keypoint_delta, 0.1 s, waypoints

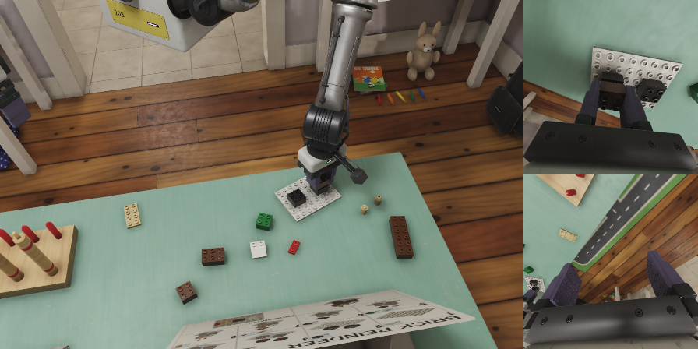R -521 510 590, 0 100 0, -85 0 52, 94. L 100 756 589, 0 100 -1, -86 0 -52, 30. Base. Camera 805, -4 78 62, 100 5 0

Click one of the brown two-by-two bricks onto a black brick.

R500500500 L501502499524500518472500486 B500500499
